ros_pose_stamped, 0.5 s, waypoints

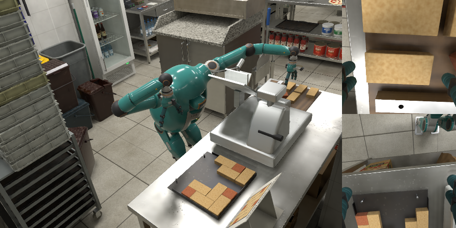R 271 -359 262, 0 0 -100, 0 100 0, 126, tips 0 -75 146, 12 74 147, -12 74 147. L 456 672 65, 0 0 -100, 5 -100 0, 119, tips 0 69 146, 12 -67 146, -12 -68 146. Base. Camera 1288 -1237 1190, -63 54 -56, 71 70 -12
right_pose: {position: {x: 0.2709, y: -0.3587, z: 0.2616}, orientation: {x: -0.001, y: -1.000, z: -0.001, w: 0.000}}
right_gripper: {position: 0.1261}
right_thumb: {thumb_x: 0.0000, thumb_y: -0.0749, thumb_z: 0.1456}
right_index: {index_x: 0.0115, index_y: 0.0737, index_z: 0.1467}
right_middle: {middle_x: -0.0115, middle_y: 0.0737, middle_z: 0.1467}
left_pose: {position: {x: 0.4556, y: 0.6722, z: 0.0655}, orientation: {x: 1.000, y: 0.025, z: 0.002, w: 0.002}}
left_gripper: {position: 0.1193}
left_thumb: {thumb_x: 0.0000, thumb_y: 0.0688, thumb_z: 0.1457}
left_index: {index_x: 0.0115, index_y: -0.0674, index_z: 0.1465}
left_middle: {middle_x: -0.0115, middle_y: -0.0677, middle_z: 0.1464}
base: {forward: 0.0000, left: 0.0000, turn_left: 0.000}

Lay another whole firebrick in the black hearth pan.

right_pose: {position: {x: 0.2710, y: -0.3587, z: 0.2616}, orientation: {x: -0.001, y: -1.000, z: -0.001, w: 0.000}}
right_index: {index_x: 0.0115, index_y: 0.0736, index_z: 0.1468}
left_pose: {position: {x: 0.4525, y: 0.6725, z: 0.0301}, orientation: {x: 1.000, y: 0.026, z: 0.003, w: 0.002}}
left_gripper: {position: 0.1138}
left_thumb: {thumb_x: 0.0000, thumb_y: 0.0638, thumb_z: 0.1457}
left_index: {index_x: 0.0115, index_y: -0.0624, index_z: 0.1465}
left_middle: {middle_x: -0.0115, middle_y: -0.0627, middle_z: 0.1464}
base: {forward: -0.0001, left: -0.0002, turn_left: 0.000}
